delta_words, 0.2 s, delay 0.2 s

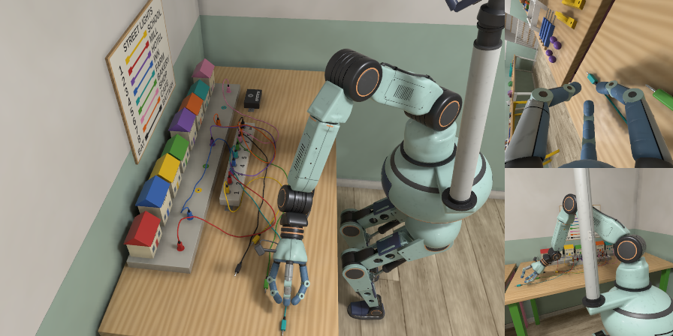R 66 980 546, -11 57 -81, 8 82 57, 28, tips 0 -22 147, 19 11 147, -19 11 146. Base. Camera 1790, -1 69 72, 100 2 0

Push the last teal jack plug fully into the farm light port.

R left 6 down 19 near 38 cw 1t500500500i500500500m500500500 B500500500
